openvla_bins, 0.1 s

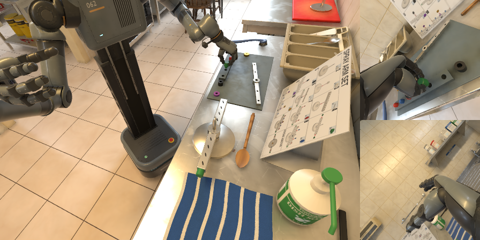R -251 -107 354, 93 -37 5, 28 58 -76, 96, tips 17 -13 122, 29 106 123, 6 107 125, -18 107 121. L 245 -302 1001, 12 50 86, -95 -18 24, 15, tips 16 -30 123, 25 -63 125, 6 -61 124, -13 -41 58. Base. Camera 1529, -9 -64 -76

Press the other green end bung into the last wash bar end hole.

128 128 128 128 128 128 255 128 128 128 128 128 128 128 128 128 128 128 128 129 130 124 116 121 131 1 128 128 128 128 128 128 128 128 128 128 128 128 128 128 128
